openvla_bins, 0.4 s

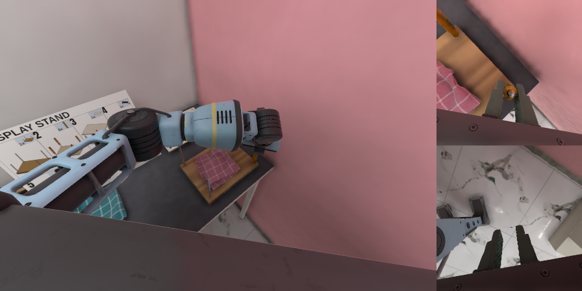R 312 666 598, 1 64 76, 99 11 -10, 22. L 151 11 597, 13 28 95, 96 21 -19, 17. Base. Head 8 50. Camera 1389, 0 -64 -77

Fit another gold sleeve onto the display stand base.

128 128 128 128 128 128 52 128 131 131 128 128 128 83 128 128 128 128 128
